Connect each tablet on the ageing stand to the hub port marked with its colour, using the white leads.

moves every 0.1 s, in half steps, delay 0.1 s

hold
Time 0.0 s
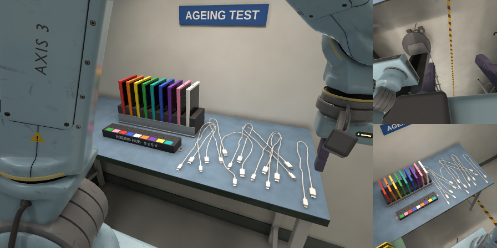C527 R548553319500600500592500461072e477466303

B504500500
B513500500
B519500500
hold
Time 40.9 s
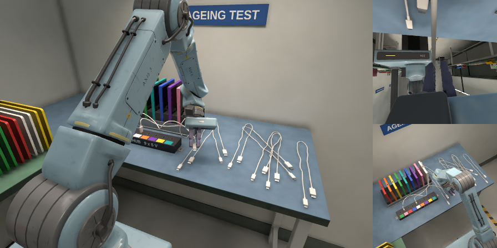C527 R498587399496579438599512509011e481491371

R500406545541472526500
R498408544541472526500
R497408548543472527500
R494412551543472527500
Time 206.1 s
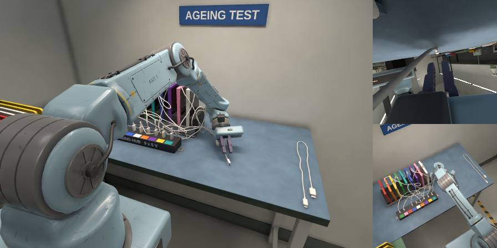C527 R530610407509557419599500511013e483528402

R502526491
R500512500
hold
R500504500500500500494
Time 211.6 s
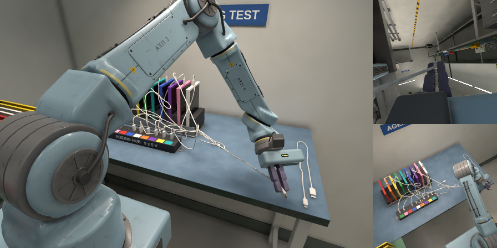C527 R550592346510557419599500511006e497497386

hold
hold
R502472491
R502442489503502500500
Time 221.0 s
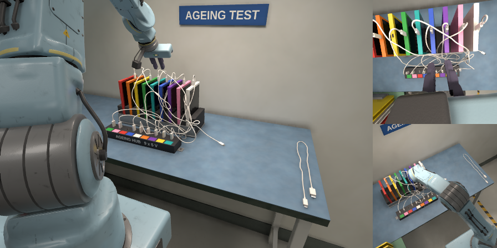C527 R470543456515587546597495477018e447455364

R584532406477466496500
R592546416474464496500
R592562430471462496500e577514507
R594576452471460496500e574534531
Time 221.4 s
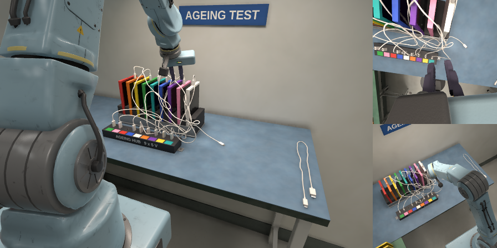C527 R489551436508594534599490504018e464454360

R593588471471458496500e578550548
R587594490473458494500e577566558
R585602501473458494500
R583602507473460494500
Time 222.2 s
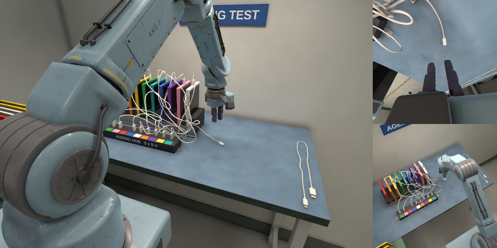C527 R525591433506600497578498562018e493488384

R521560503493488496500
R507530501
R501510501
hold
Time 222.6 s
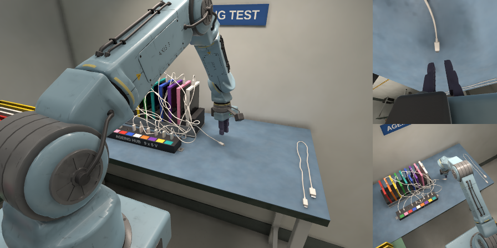C527 R530602434508599492573500568018e495496387

hold
hold
R500500500
R500510500500504500500
R499526501499510499500
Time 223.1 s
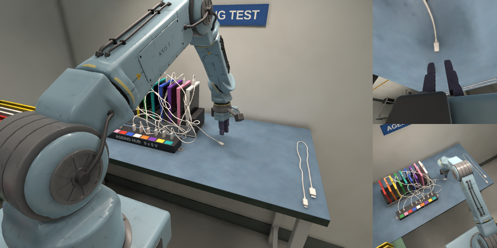C527 R530602434508599493573499568018e495496387

R499542501497516497500
R499556501497518497500
R497554500496514499500
R499536501499508499500
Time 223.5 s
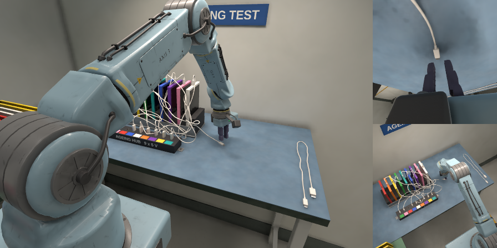C527 R529612434508599489580500559018e494505392

R500520500
R501508499500500500500
hold
R500502500500500500482
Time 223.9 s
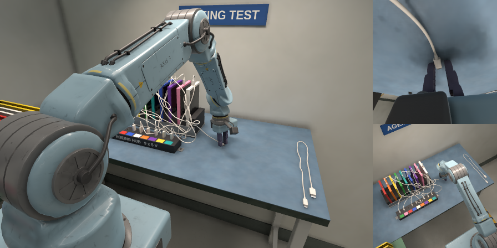C527 R529615434508599489582500558018e494507392

hold
hold
hold
hold
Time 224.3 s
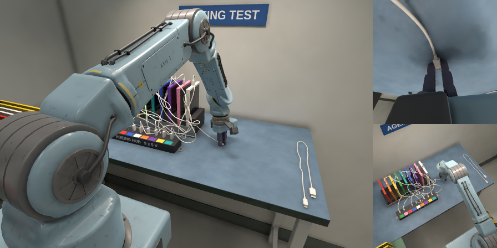C527 R529615434508599489582500558011e494507392

hold
hold
hold
R506488487
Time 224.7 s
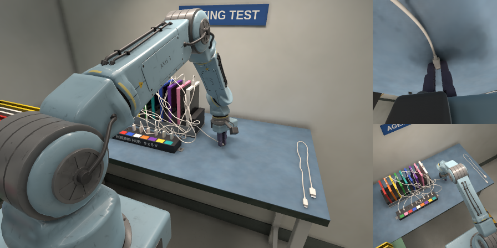C527 R529615434508599489582500558011e494507392

R514476469
R523470448
R529476429
R531484418
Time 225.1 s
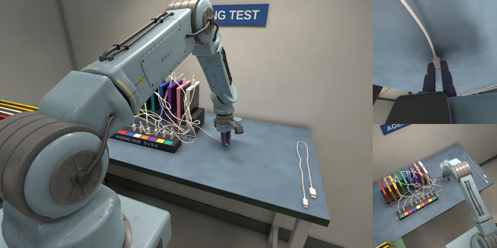C527 R534610424508599489582500558011e498498387

R529492413
R529496413
R531496415
R532496413
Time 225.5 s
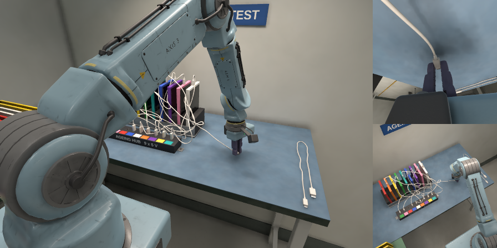C527 R540609406508599489582499558011e504491378

R528496415
R528496418
R526498426
R521498444
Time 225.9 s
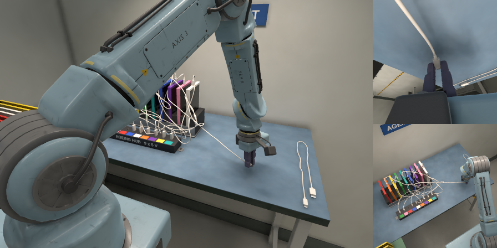C527 R546608388508599489582500558011e510487369

R515498462
R507500480
R503500494
hold
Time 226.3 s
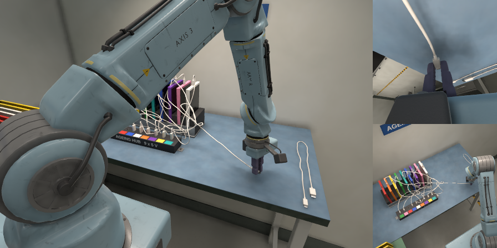C527 R548608383508599489582500558011e512486366

hold
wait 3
R488508513500504500500
R475516528500510500500
R465524542500514500500e473522545
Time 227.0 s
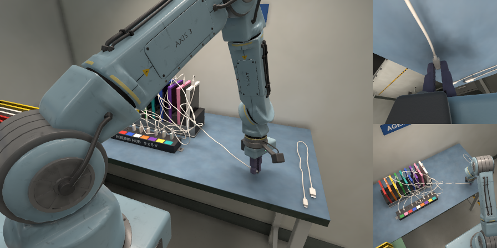C527 R546610386508599489584500555011e511487369

R463528545500514500500e470526548
R472526534499510499500
R487520518500504500510
R495510506500500500503
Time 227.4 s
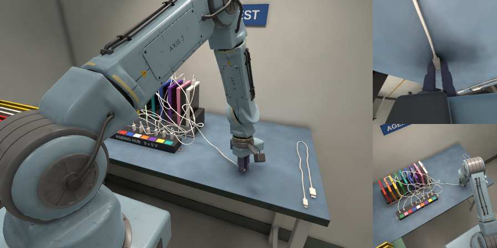C527 R540615393507599488587500548011e506492377

R497504500497500497500
R497500500480500490500
R500498500464500481500
R497496503455500476500
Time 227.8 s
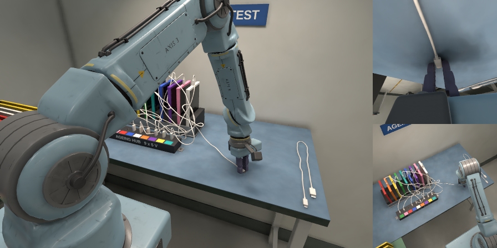C527 R540615393514596474588500548014e497496385

R497496503453500474500
R500496503452500473500
R500496503452498473500
R500496503452498473500
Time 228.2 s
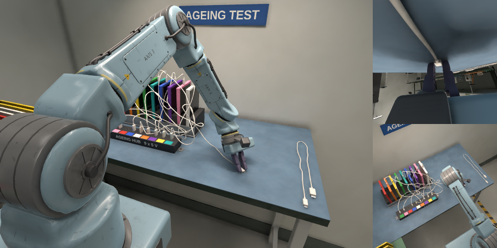C527 R539615393531577444587500548014e479511400

R497498503456500474500
R497500503472500483500
hold
R501500499497500500500
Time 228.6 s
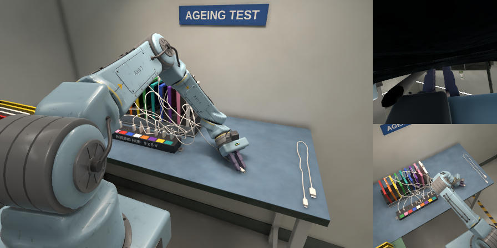C527 R539614394540559430587499549014e471523405

R500502500
R500502500500500500500
hold
R500500500500500500486
hold
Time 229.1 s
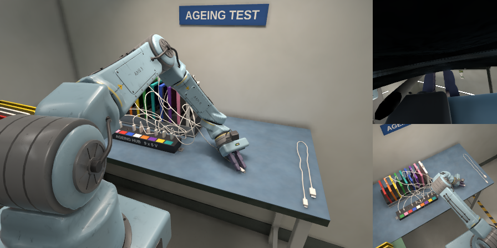C527 R539614394539559429587500549014e471523405

hold
R500502500
hold
hold
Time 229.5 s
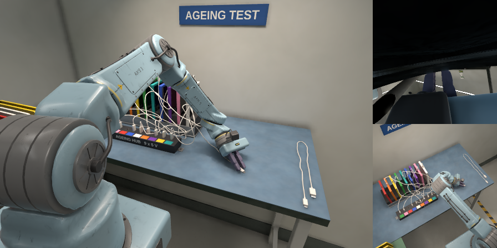C527 R539614394540559429587500549010e471523405

hold
hold
R498474496
R491442495503498503500
R471410509509496511500
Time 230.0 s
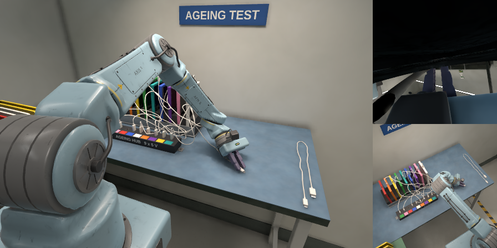C527 R539611393540559430587500549010e470517404

R448396526517492520500
R427402545526488528500
R414414560532486534500
R408422570533484538500e488386436
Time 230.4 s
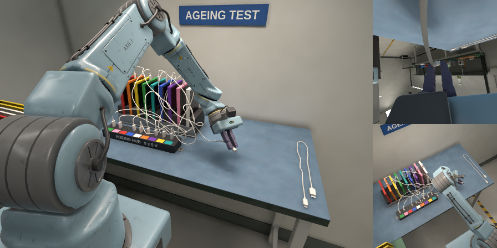C527 R526590400533575443583506556010e465489394

R406424572532484539500e495402434
R403422572533484541500e502414432
R405422573536484541500
R405424576535484539500
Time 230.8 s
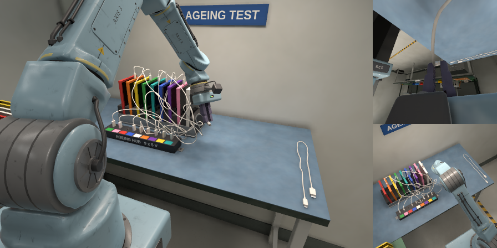C527 R506573415515593467572513568010e465470380

R404426580533484538500
R403428587533484538500
R407434589532486537500
R408440597532486537500
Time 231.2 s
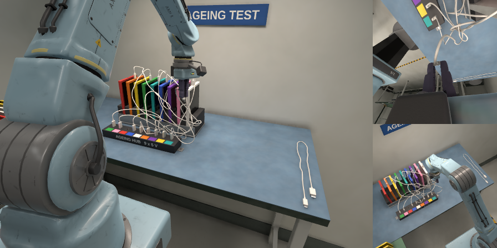C527 R485557432491599491559513580010e466463372

R408444603530486535500
R412454607527488532500e504526528
R421464606524488527500
R451482566515494516500
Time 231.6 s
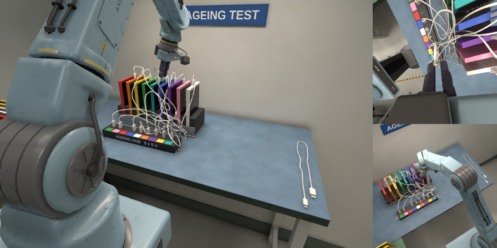C527 R466546454468594509548508587010e467467377

R483494525
hold
hold
hold
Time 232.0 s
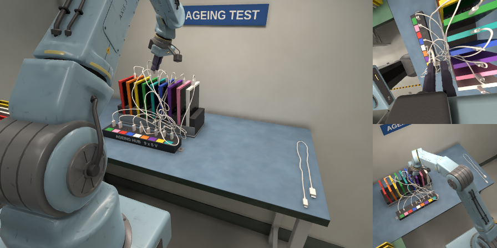C527 R462544459463592513546506588010e468469378

hold
hold
hold
hold
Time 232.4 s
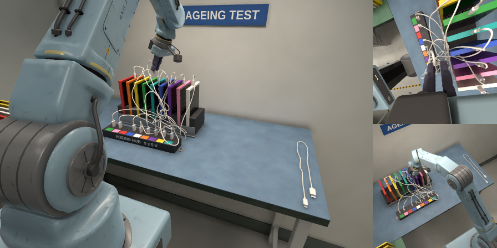C527 R462544460463592513546506588010e468469378

hold
hold
R488498522503498505500
R474496547506496508500
R459494573511494512500
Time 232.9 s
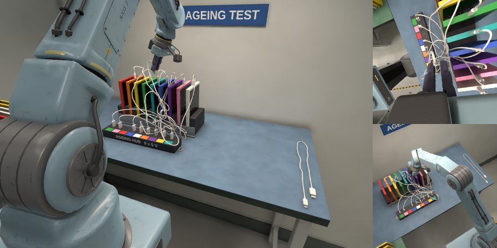C527 R460544463461591514545506589010e468472381

R445492591514494515500
R444498598514494515500
R448510593514494515500
R459536579512494511500
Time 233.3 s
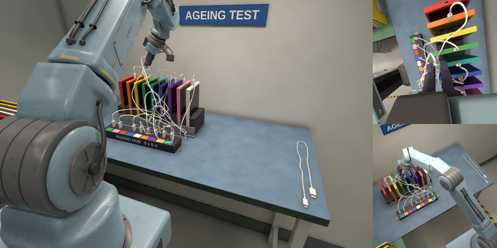C527 R449543482452585519541503591010e467488394

R472564558509496508500
R484562536
R494542522503500503500
R496518510
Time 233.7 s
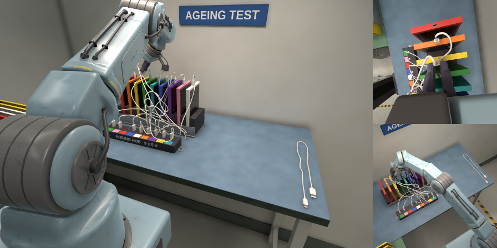C527 R444554493447582522538500592010e465503401

hold
R500502500
hold
hold
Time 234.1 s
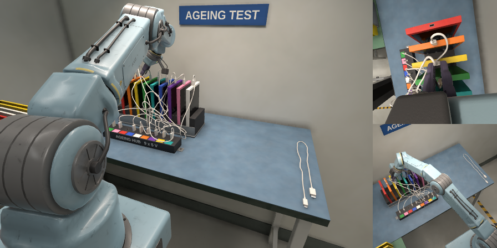C527 R444556493446581522538500592010e465504401

hold
R497506500500500503500
R497512500
R499514501
R500512500
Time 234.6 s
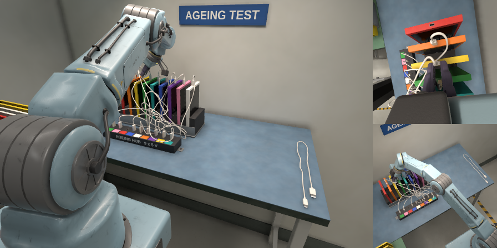C527 R444558494445581522538500592010e466505402

R500512500
R500512500
R500518500
R500522500
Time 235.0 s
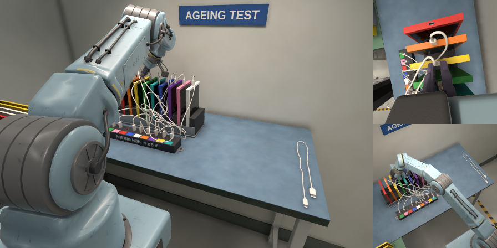C527 R443559493445580523538499592010e466505401

R500522500
hold
hold
hold
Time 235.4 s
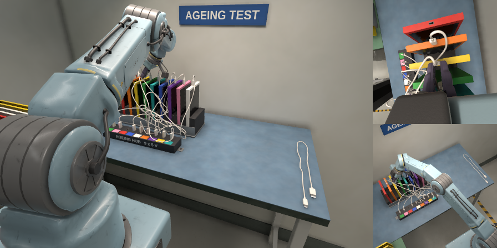C527 R443559493445580524538499592010e466505401

R500506500
R500496500
R496492502
hold
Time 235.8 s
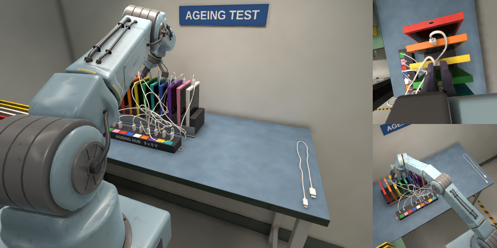C527 R443558494445581523538500592010e466505402

R499504501
R499512501
R499518501
R499522501
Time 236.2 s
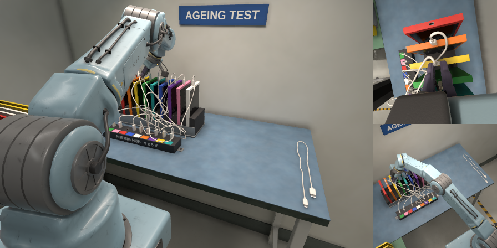C527 R443559494445580523538499592010e466505402

R499522501
hold
hold
R497508500
R497496500
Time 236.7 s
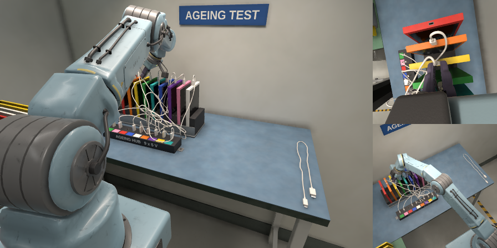C527 R443559494445580523538499592010e466505402

R499494499
R500494497
R500504497
R501510499
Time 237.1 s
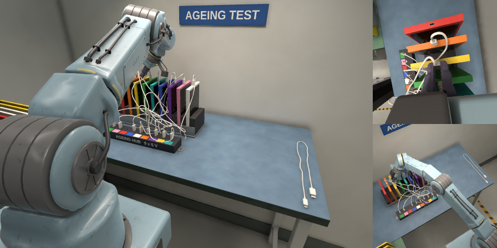C527 R443558493445581523538500592010e466504401

R501518499
R500522500
R500524500
hold
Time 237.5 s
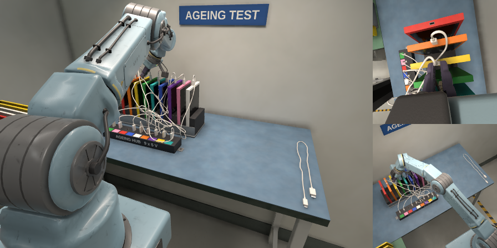C527 R443558493445580524538499592010e467504401

hold
hold
hold
R499508499
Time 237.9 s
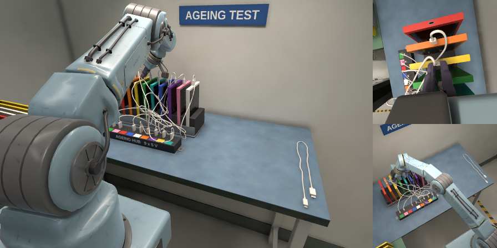C527 R444559493445580524538499592010e467504401

R499496499
R497494500
R499494501
R500504503
